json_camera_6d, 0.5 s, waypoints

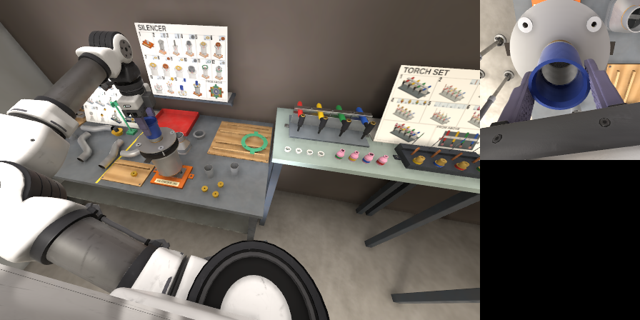R -302 -115 555, 0 67 75, -2 -75 67, 56. Base. Head 11 49. Camera 610, 0 -66 -75
{"arm": {"position": [-0.302, -0.115, 0.555], "rotation": [-1.000, 0.017, -0.018, -0.024, -0.746, 0.666], "gripper": 0.056}, "base": [0.000, 0.000, 0.000], "head": [0.199, 0.848]}

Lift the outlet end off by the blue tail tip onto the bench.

{"arm": {"position": [-0.295, -0.135, 0.528], "rotation": [-1.000, 0.017, -0.019, -0.025, -0.746, 0.666], "gripper": 0.046}, "base": [0.000, 0.000, 0.000], "head": [0.198, 0.848]}
